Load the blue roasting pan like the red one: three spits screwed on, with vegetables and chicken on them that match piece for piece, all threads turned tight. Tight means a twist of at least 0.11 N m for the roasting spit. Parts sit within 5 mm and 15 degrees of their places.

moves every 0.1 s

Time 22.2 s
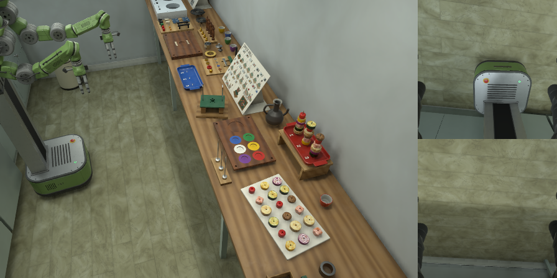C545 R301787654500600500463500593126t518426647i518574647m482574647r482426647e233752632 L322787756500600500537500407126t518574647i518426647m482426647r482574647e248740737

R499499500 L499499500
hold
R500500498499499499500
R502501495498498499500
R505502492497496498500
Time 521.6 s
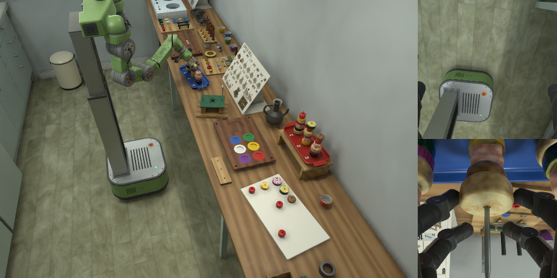C545 R474793722552582523459501591049t519468647i518532647m482524645r482476645e401758644 L323782844500600500593500536126t518574647i518426647m482426647r482574647e342722769

Rt500497500i500502500m500503500r500497500
Rt500495500i500505500m500508501r500492501
Rm500511501r500489501
Ri500503500
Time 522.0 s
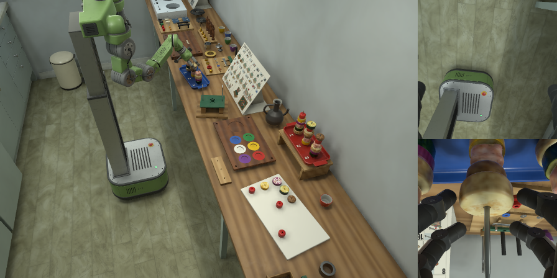C545 R474793722552582523459501591058t519463647i518537647m482533646r482467646e401758644 L323782845500600500593500536126t518574647i518426647m482426647r482574647e342722769

Rr500494500
Rm500503500r500497500
hold
hold
R488494494
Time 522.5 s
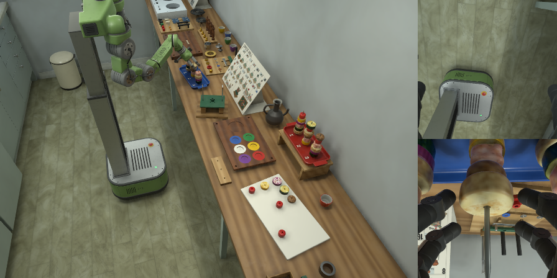C545 R474793722552582523459501591059t519463647i518537647m482536646r482464646e401758644 L323782845500600500593500536126t518574647i518426647m482426647r482574647e342722769

R476487487t500503499i500497499m500497500r500503500
R469479475t500506499i500495499m500495500r500505500
R471473465i500495500
R496472456t500505500i500495500m500495500r500505500
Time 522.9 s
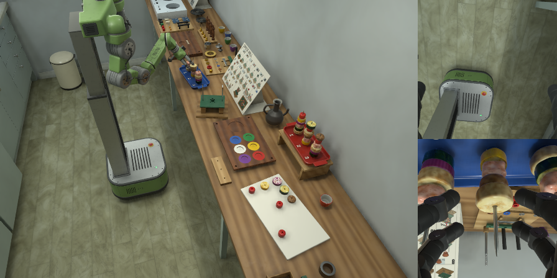C545 R463785713553582523459500591050t519468646i518533646m482533646r482467646e394758634 L323782845500600500593500536126t518574647i518426647m482426647r482574647e342722769

R523473449t500504500i500496500m500496500r500504500
R537474447i500496500m500495500r500505500
R540474447i500499500m500499500r500502500
R539474447t500502500i500496500m500496500r500504500
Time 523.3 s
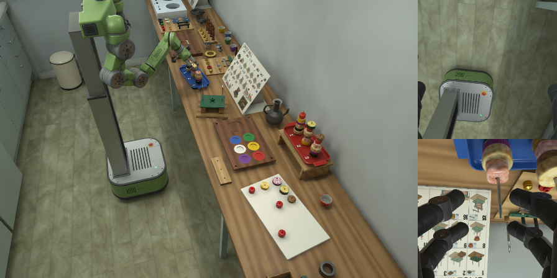C545 R475773691552582524459500591042t519471646i518529646m482528646r482472646e394756626 L323782844500600500593500536126t518574647i518426647m482426647r482574647e342722769

R538473447t499500500i500499500m500500501r500499500e513493496
R537473446m500501500r500499500e517493497
R537474447t500499500i500501500e523494498
R536475449e526492498
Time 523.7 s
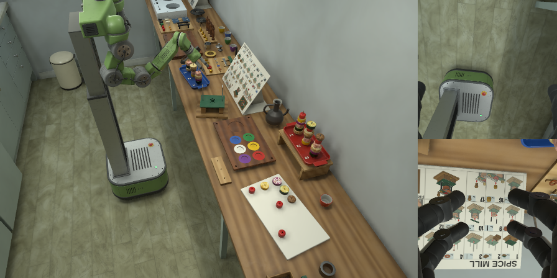C545 R492762668552582524459500591040t518472646i518528646m482528647r482472646e402753624 L323782844500600500593500536126t518574647i518426647m482426647r482574647e342722769

R534476452e527490496
R527481462
R518488474
R508493487
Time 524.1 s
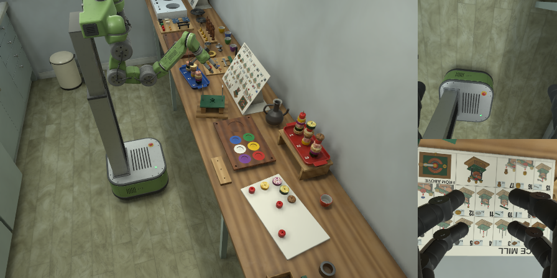C545 R503754652552582524459500591041t519471646i518528646m482529646r482472646e411749622 L323782844500600500593500536126t518574647i518426647m482426647r482574647e342722769

R501497495
hold
hold
hold
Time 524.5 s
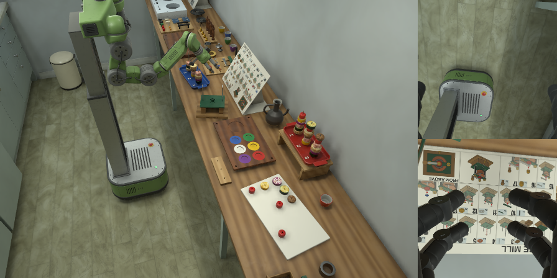C545 R504753651552582523459501591041t519471646i518528646m482529646r482472646e412749622 L323782845500600500593500536126t518574647i518426647m482426647r482574647e342722770

B500495500
B500487500
B500477500
B500468500
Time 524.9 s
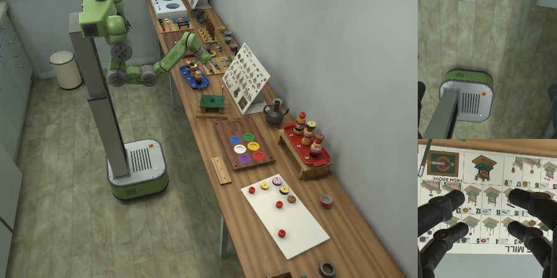C545 R505753647553582523459501591041t519471646i518528646m482529646r482472646e413749617 L324782841500600500593500536126t518574647i518426647m482426647r482574647e343722764

B500460500
B500453500
B501446499
B501440499
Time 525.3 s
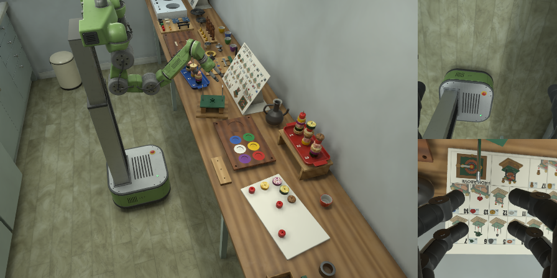C545 R511754626553582523459501591041t519471646i518528646m482529646r482472646e418749597 L330782820500600500593500536126t518574647i518426647m482426647r482574647e349722745

B500436500
B500434500
B500432500
B500431500
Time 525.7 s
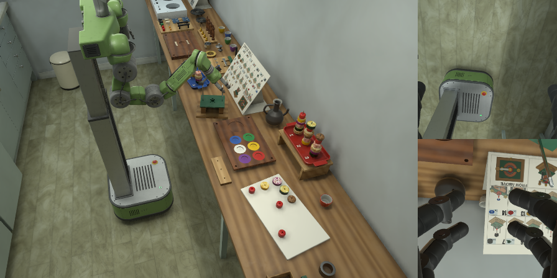C545 R519754599553582523459501591041t519471646i518528646m482529646r482472646e426749570 L338782793500600500593500536126t518574647i518426647m482426647r482574647e357722718

B500431500
B501434499
B501437499
B500442500
